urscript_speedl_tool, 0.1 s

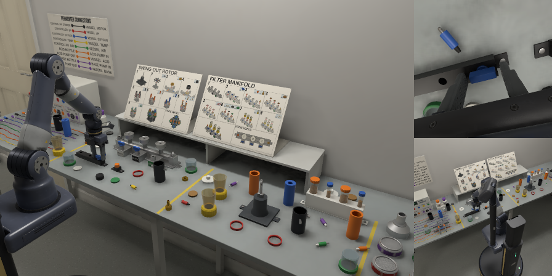R -534 812 1515, 0 100 0, 84 0 -54, 52. Base. Camera 853, 0 43 90, 100 1 0

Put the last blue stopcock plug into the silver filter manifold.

speedl(in_tool([0.000, 0.001, 0.010, 0.00, 0.00, 0.00]), a=5)
rq_move(188)
set_base([0.000, 0.000, 0.00])
